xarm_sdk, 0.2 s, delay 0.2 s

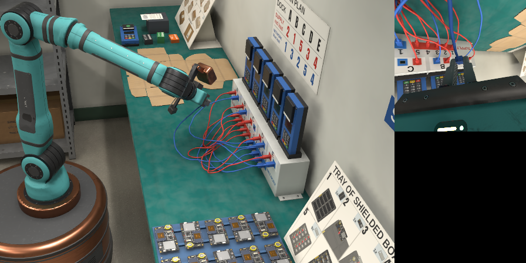R 682 -165 160, 59 46 -67, -61 79 1, 14. Base. Camera 305 -1656 1098, 19 80 -57, 98 -21 3
arm.set_servo_cartesian([682.5, -164.8, 159.8, 179.1, 48.3, -143.3])
arm.set_gripper_position(106)
base.move(0.0, 0.0, 0.0)

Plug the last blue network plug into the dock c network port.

arm.set_servo_cartesian([741.9, -233.1, 155.0, 180.3, 48.6, -161.7])
arm.set_gripper_position(0)
base.move(-0.1, 0.0, 0.0)
